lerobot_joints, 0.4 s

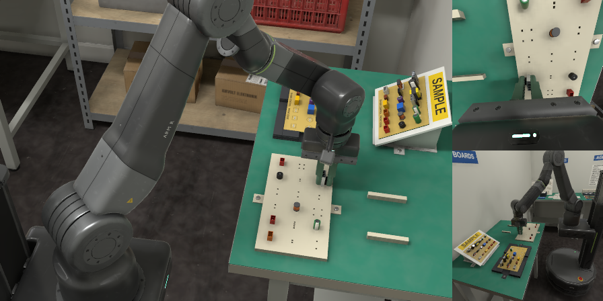R joints -44 42 86 0 51 136, 468 303 15, 0 0 -100, -100 4 0, 11. Torso joints 381. Base. Camera 374 -618 960, -9 72 -69, 99 14 1
{"j1.pos": -43.9, "j2.pos": 42.5, "j3.pos": 86.2, "j4.pos": 0.1, "j5.pos": 51.3, "j6.pos": 136.0, "grip.pos": 10, "t1.pos": 381.0, "forward.pos": 0.0, "left.pos": 0.0, "turn_left.pos": 0.0}

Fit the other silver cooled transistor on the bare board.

{"j1.pos": -44.3, "j2.pos": 40.1, "j3.pos": 85.0, "j4.pos": 0.2, "j5.pos": 54.9, "j6.pos": 136.3, "grip.pos": 6, "t1.pos": 381.0, "forward.pos": 0.1, "left.pos": 0.0, "turn_left.pos": 0.0}
